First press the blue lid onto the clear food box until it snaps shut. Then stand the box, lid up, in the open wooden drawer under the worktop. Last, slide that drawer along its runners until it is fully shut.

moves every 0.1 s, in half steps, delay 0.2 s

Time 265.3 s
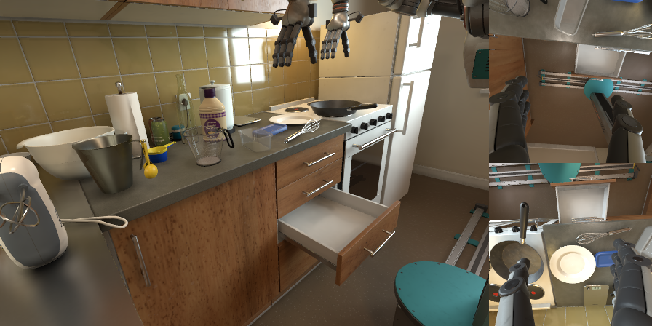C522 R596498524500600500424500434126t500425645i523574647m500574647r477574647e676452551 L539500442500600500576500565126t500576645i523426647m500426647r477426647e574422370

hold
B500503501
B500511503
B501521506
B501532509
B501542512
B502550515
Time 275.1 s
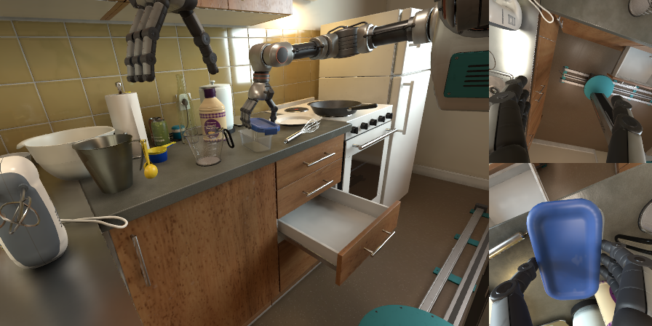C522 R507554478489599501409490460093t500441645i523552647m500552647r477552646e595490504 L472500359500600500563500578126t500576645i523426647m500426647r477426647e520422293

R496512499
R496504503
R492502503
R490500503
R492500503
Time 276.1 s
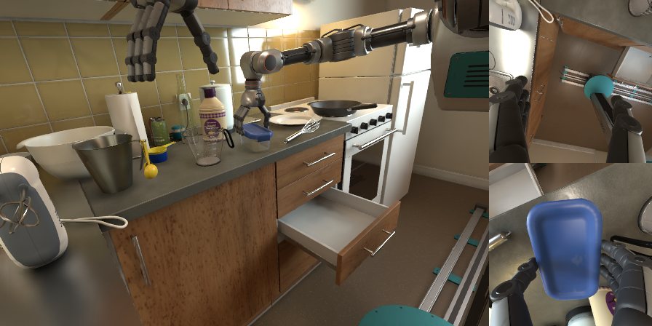C522 R502559478496600501408497461093t500441645i523552647m500552647r477552646e588492497 L472500359500600500563500578126t500576645i523426647m500426647r477426647e520422293

hold
R500504500500500500500
hold
Rt500509501i500495500m500495500r500495500
Rt500503500i500498500m500498500r500498500
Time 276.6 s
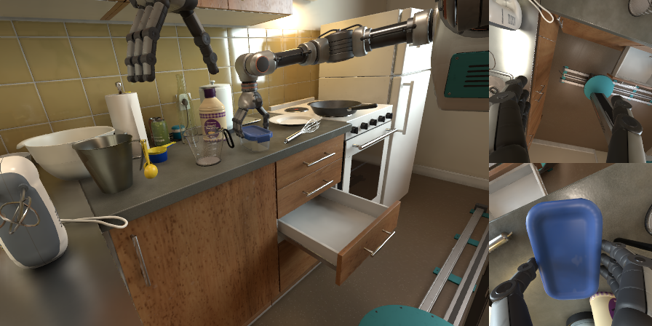C522 R502560478500600501408500461094t500441645i523552646m500552646r477552646e586492494 L472500359500600500563500578126t500576645i523426647m500426647r477426647e520422293

Rt500499500i500501500m500501500r500501500
Rt500499500i500502500m500502500r500502500
Rt500499500i500502500m500502500r500502500
Rt500498500i500503500m500503500r500503500
Rt500495500i500507500m500507500r500506500
Ri500508500m500507500r500507500
Rt500499500
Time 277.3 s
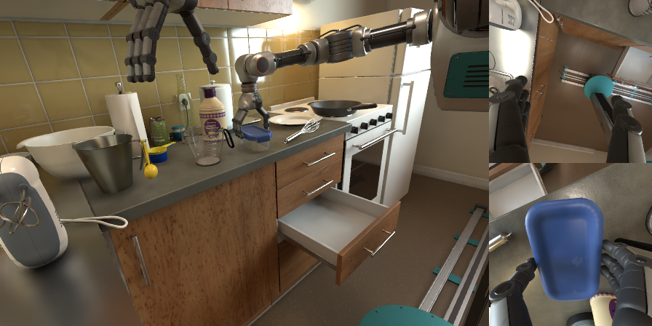C522 R502560478500600501408501461101t500437645i523556646m500556646r477557646e586492494 L472500359500600500563500578126t500576645i523426647m500426647r477426647e520422293

Ri500502500
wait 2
R500496502
R502486500498498500500
R504474501t500505500i500497500m500497500r500497500
R504470501t500510500i500491500m500491500r500491500
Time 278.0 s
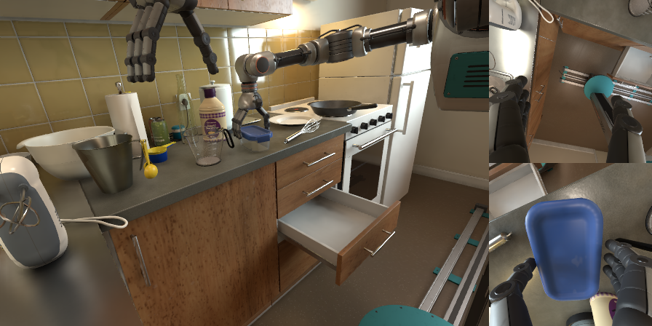C522 R502559478500600501408501460107t500436645i523561646m500561646r477561646e586492494 L472500359500600500563500578126t500576645i523426647m500426647r477426647e520422293

R504474501t500513500i500487500m500487500r500487500
R502486500i500487500m500487500r500487500
Ri500489500m500489500r500489500
Rt500505500i500495500m500494500r500494500
R500502500t500506500i500496500m500496500r500496500
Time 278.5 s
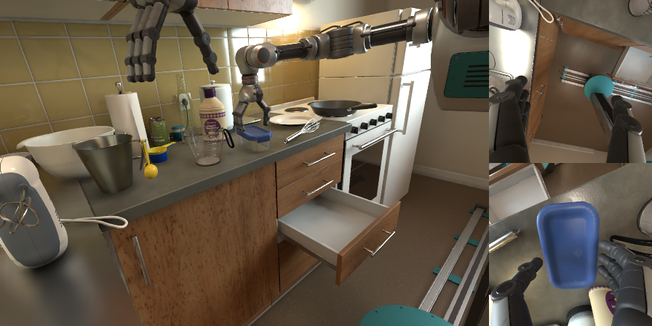C522 R503554478500600500408500460081t500448645i523548646m500547646r477548646e587489495 L472500359500600500563500578126t500576645i523426647m500426647r477426647e520422293

R500504500t500502500i500499500m500499500r500499500
R500504500i500496500m500497500r500496500
R500504500t500501500i500499500m500499500r500499500
R500504500
R500504500t500506500i500498500m500498500r500498500
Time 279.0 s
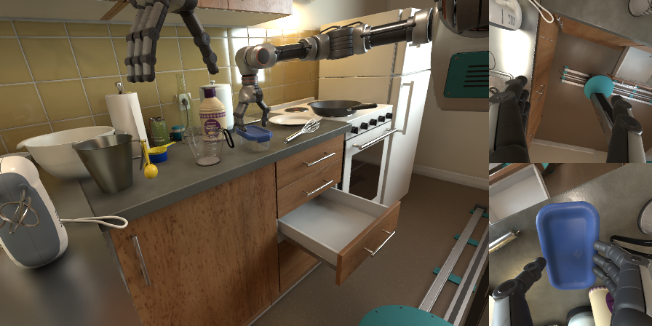C522 R503554478500600500408500460073t500451645i523542646m500542646r477542646e587490495 L472500359500600500563500578126t500576645i523426647m500426647r477426647e520422293

R500504500t500503500i500500501m500501500r500501500
R500508500i500499500m500499500r500499500
R500510500t500502500i500501500m500501500r500501500
R502516500
R502524500
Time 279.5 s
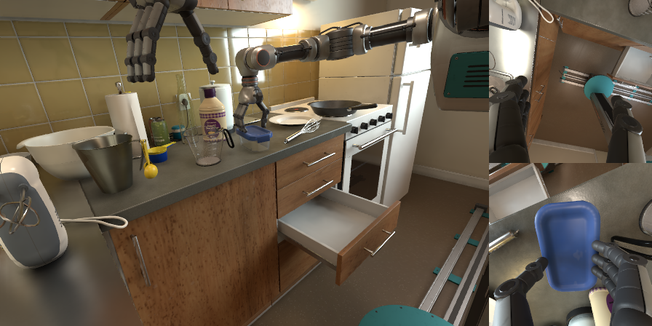C522 R502555478500600500408500460069t500455645i523541646m500541646r477541646e587490495 L472500359500600500563500578126t500576645i523426647m500426647r477426647e520422293

R500528500
R500532500
R500536500i500501501m500501501r500501501
R500540500
Ri500502502
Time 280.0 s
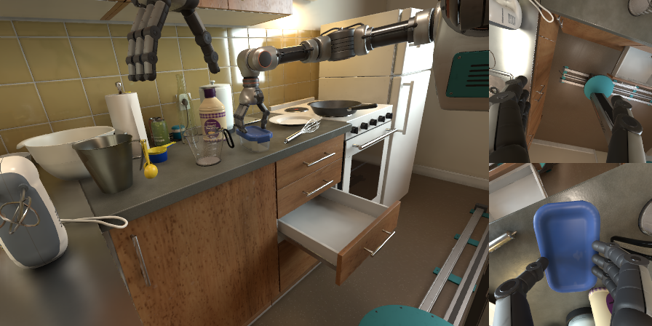C522 R503556478497600499408497460068t500455645i523541646m500541646r477541646e587492496 L473500358500600500563500578126t500576645i523426647m500426647r477426647e520422293

Rt500502501
Rm500501502
Rr500502502
R500538500i500503502m500502502
R500522500e489498489
R498506500t500499500i500506501m500505501r500505501
R496496499t500492500i500512500m500511500r500511500
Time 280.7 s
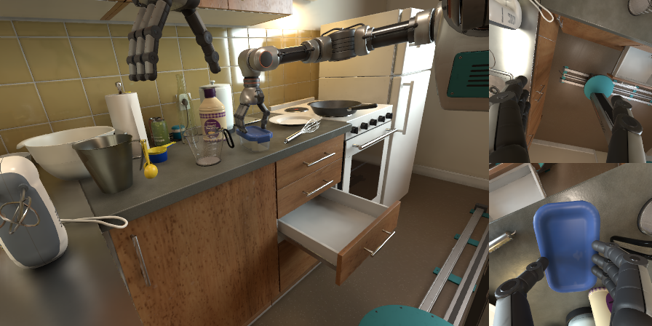C522 R503556478497600499408497460068t500456645i523542647m500542647r477542647e588491496 L473500358500600500563500578126t500576645i523426647m500426647r477426647e520422293

R498490500t500483500i500519499m500518499r500519499
R500488498t500480500i500517499m500520499r500524498
Rt500484500i500513499r500516499
Rt500488499i500506499m500506499r500506499
Ri500502500r500499500
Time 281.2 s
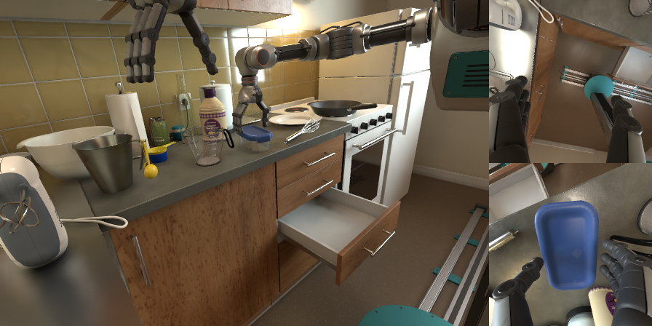C522 R502554478500600500408500460103t500441646i523561647m500562647r477564647e587489495 L472500359500600500563500578126t500576645i523426647m500426647r477426647e520421293

Rt500497499
Rt500499500
hold
R500512500
R500524500
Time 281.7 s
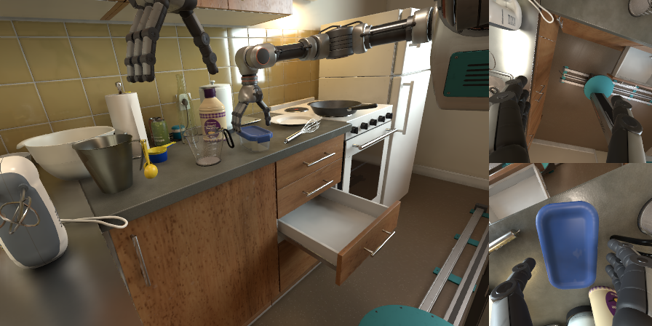C522 R502554478500600500408500460113t500433645i523565647m500565646r477565646e587489495 L472500359500600500563500578126t500576645i523426647m500426647r477426647e520421293

R498528500
R498526498t500503500i500497500m500496500r500496500
R498516498500500502500t500509500i500492500m500490500r500491500
Rt500512500i500488500m500487500r500487500
Ri500488500m500487500r500487500
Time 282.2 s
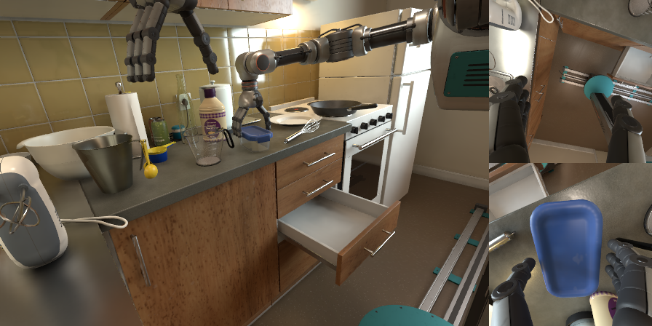C522 R502560478500600500409500460110t500435645i523563647m500562646r477563646e586493494 L472500359500600500563500578126t500576645i523426647m500426647r477426647e520421293

Rt500501500i500495500m500494500r500494500
Rt500495500i500500501m500498500r500499500
Rt500502501i500499500m500498501r500498501
Rt500508502i500496501m500496501r500497501
Rt500511502i500494500m500493501r500494501
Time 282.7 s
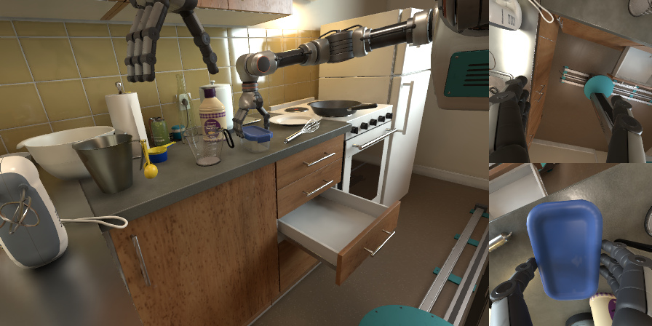C522 R502560478500600500408500460096t500438645i523554647m500552646r477553646e586493495 L472500359500600500563500578126t500576645i523426647m500426647r477426647e520421293

hold
R500496500t500512500i500492500m500490500r500491500
R500472500
R502440500
R508412497t500513501e508448515
R524402489500504498500e514442520
